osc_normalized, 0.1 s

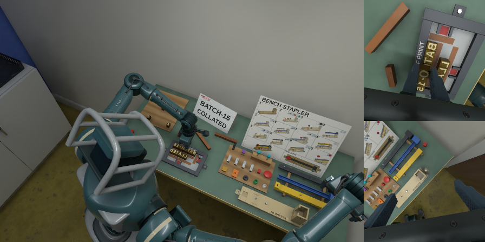R 531 -517 384, 29 -5 -96, -20 -98 0, 110. L 426 92 73, 1 0 -100, -91 -41 -1, 21. Base. Camera -37 -395 1203, 38 45 -81, 76 -65 1

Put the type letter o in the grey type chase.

[0.000, 0.000, 0.000, 0.000, 0.000, 0.000, -1.00, -0.054, -0.084, -0.021, 0.009, -0.002, -0.014, 1.00, 0.000, 0.000, 0.000]
